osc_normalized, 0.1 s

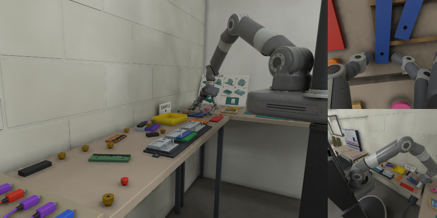R 594 -331 825, 1 18 -98, 100 7 3, 37, tips 0 -32 176, 30 111 168, 0 28 178, -30 115 165. Base. Camera -129 963 1085, 64 -75 -17, -76 -65 1

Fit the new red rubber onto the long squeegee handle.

[0.000, 0.000, 0.022, 0.000, 0.000, 0.000, 0.51, 0.000, 0.000, 0.000, 0.000, 0.011, -0.004, 0.000, 0.000, 0.000, 0.000, 0.005, -0.006, 0.000, 0.000, 0.000]
